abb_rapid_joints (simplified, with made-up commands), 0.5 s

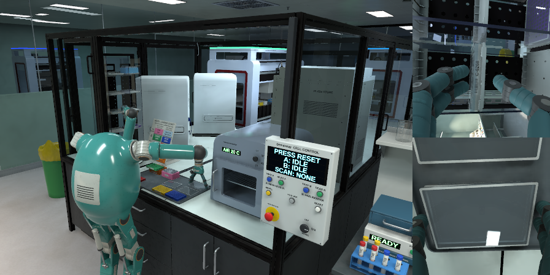R joints 60 76 -69 91 87 -71 -44, 448 -407 25, -1 0 -100, 31 95 0, 126, tips 0 -77 145, 12 75 146, -12 76 146. L joints 69 -7 -1 110 -72 -99 16, 514 256 495, 63 77 -13, -5 -13 -99, 30, tips 0 24 145, 12 -23 147, -12 -23 147. Torso joints 486. Base. Camera -1442 -1201 938, 90 35 -26, 37 -93 1
T_ROB_R: MoveAbsJ [59.5,75.8,-68.5,90.6,86.9,-70.9,-43.7], v10, fine, tool0;
T_ROB_R: g_MoveTo 126.1;
T_ROB_R: Set_thumb [0.0,-76.5,145.0];
T_ROB_R: Set_index [11.5,75.4,146.0];
T_ROB_R: Set_middle [-11.5,75.6,146.1];
T_ROB_L: MoveAbsJ [69.0,-6.6,-0.6,110.1,-71.6,-99.0,16.3], v10, fine, tool0;
T_ROB_L: g_MoveTo 29.9;
T_ROB_L: Set_thumb [0.0,23.7,145.1];
T_ROB_L: Set_index [11.5,-23.3,146.7];
T_ROB_L: Set_middle [-11.5,-23.4,146.8];
Set_torso [486.0];
Set_base [0.0,0.0,0.0];

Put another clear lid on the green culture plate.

T_ROB_R: MoveAbsJ [59.6,75.6,-68.5,90.2,86.9,-71.0,-43.9], v10, fine, tool0;
T_ROB_R: g_MoveTo 122.5;
T_ROB_R: Set_thumb [0.0,-70.5,146.0];
T_ROB_R: Set_index [11.5,69.4,147.0];
T_ROB_R: Set_middle [-11.5,68.6,147.1];
T_ROB_L: MoveAbsJ [68.3,-8.3,-1.5,113.4,-69.6,-99.0,13.8], v30, fine, tool0;
T_ROB_L: g_MoveTo 29.8;
T_ROB_L: Set_thumb [0.0,23.8,145.1];
T_ROB_L: Set_index [11.5,-23.7,146.6];
T_ROB_L: Set_middle [-11.5,-23.6,146.9];
Set_base [-0.1,0.2,0.0];
